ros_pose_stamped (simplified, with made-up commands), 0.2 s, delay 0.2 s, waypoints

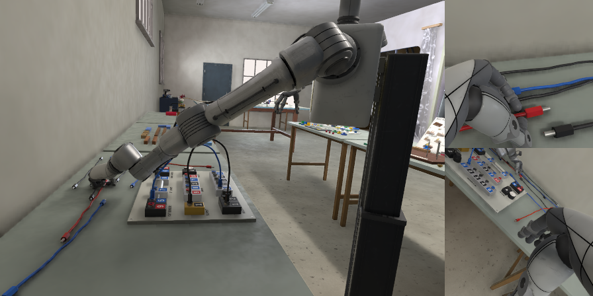R 308 -540 302, 0 0 -100, 71 71 0, 104, tips 9 -10 133, 25 112 135, 7 113 135, -11 113 131. L 868 200 4, 33 -51 -79, -85 -53 0, 3, tips 17 -36 122, 19 -65 123, 6 -47 80, -11 -43 71. Base. Camera 17 1041 400, 38 -90 -20, -92 -40 5
right_pose: {position: {x: 0.3075, y: -0.5405, z: 0.3020}, orientation: {x: -0.382, y: -0.924, z: 0.000, w: 0.000}}
right_gripper: {position: 0.1037}
right_thumb: {thumb_x: 0.0087, thumb_y: -0.0101, thumb_z: 0.1330}
right_index: {index_x: 0.0249, index_y: 0.1123, index_z: 0.1349}
right_middle: {middle_x: 0.0065, middle_y: 0.1127, middle_z: 0.1353}
right_ring: {ring_x: -0.0114, ring_y: 0.1132, ring_z: 0.1313}
left_pose: {position: {x: 0.8680, y: 0.2001, z: 0.0038}, orientation: {x: 0.828, y: -0.460, z: 0.282, w: 0.154}}
left_gripper: {position: 0.0033}
left_thumb: {thumb_x: 0.0174, thumb_y: -0.0362, thumb_z: 0.1215}
left_index: {index_x: 0.0187, index_y: -0.0645, index_z: 0.1231}
left_middle: {middle_x: 0.0063, middle_y: -0.0469, middle_z: 0.0800}
left_ring: {ring_x: -0.0114, ring_y: -0.0430, ring_z: 0.0707}
base: {forward: 0.0000, left: 0.0000, turn_left: 0.000}

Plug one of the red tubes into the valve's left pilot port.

right_pose: {position: {x: 0.3088, y: -0.5402, z: 0.3018}, orientation: {x: -0.381, y: -0.924, z: 0.000, w: -0.003}}
right_thumb: {thumb_x: 0.0088, thumb_y: -0.0099, thumb_z: 0.1331}
right_index: {index_x: 0.0249, index_y: 0.1122, index_z: 0.1349}
right_middle: {middle_x: 0.0065, middle_y: 0.1127, middle_z: 0.1354}
right_ring: {ring_x: -0.0114, ring_y: 0.1131, ring_z: 0.1314}
left_pose: {position: {x: 0.8682, y: 0.1990, z: 0.0015}, orientation: {x: 0.823, y: -0.465, z: 0.283, w: 0.160}}
left_gripper: {position: 0.0000}
left_thumb: {thumb_x: 0.0183, thumb_y: -0.0399, thumb_z: 0.1220}
left_index: {index_x: 0.0194, index_y: -0.0605, index_z: 0.1236}
left_middle: {middle_x: 0.0069, middle_y: -0.0471, middle_z: 0.0804}
left_ring: {ring_x: -0.0106, ring_y: -0.0434, ring_z: 0.0714}
base: {forward: 0.0001, left: 0.0008, turn_left: -0.001}
